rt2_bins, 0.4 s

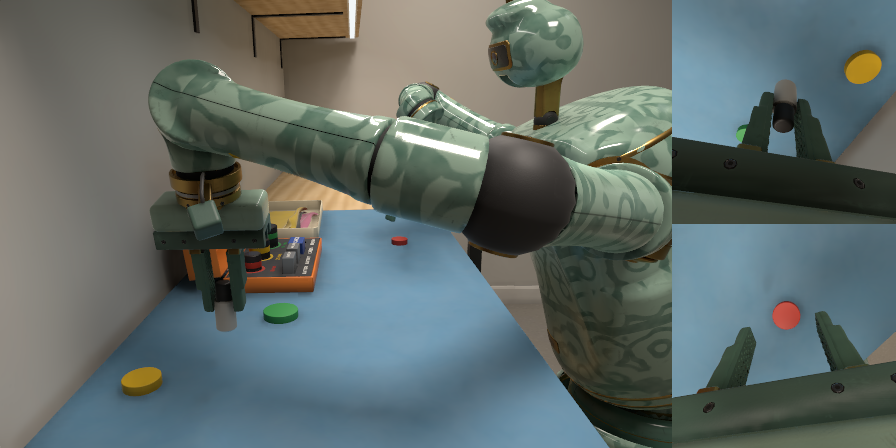R 438 -179 850, 17 -12 -98, -59 -81 0, 60. L 647 359 876, 2 -19 -98, 100 7 0, 22. Base. Camera 467 864 1087, 10 -96 -24, -99 -10 -3

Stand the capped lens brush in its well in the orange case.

0 128 128 128 128 128 128 116 125 75 138 128 128 128 233 128 128 128
